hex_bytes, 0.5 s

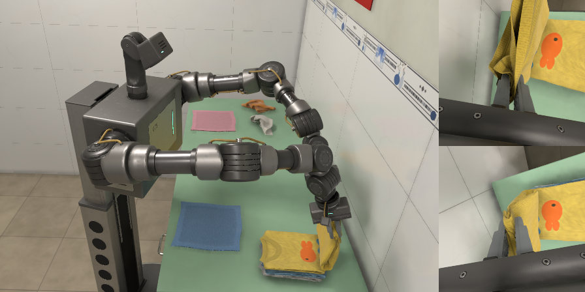R 383 838 852, 33 94 -3, -94 33 8, 12. L 395 835 995, 29 90 -32, -94 34 8, 8. Base. Camera 1838, 2 53 85, 100 -3 0

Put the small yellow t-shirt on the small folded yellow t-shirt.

80991F94F8D1800806EF379D91D9418DF7FA840F56800800800
